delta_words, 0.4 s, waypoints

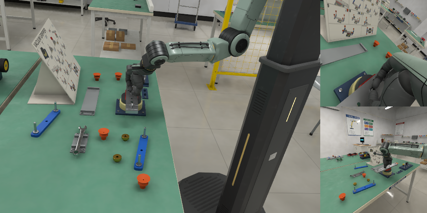R -55 544 1077, -3 100 4, -47 -5 88, 0, tips 22 42 129, 24 68 131, 8 54 76, -13 51 67. Base. Camera 1432, 6 48 87, 99 -11 0

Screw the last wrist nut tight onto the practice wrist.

R right 2 down 3 near 2 cw 30 tipright 1 close 1t502511495i503488493m500500500r500500500 B500500500
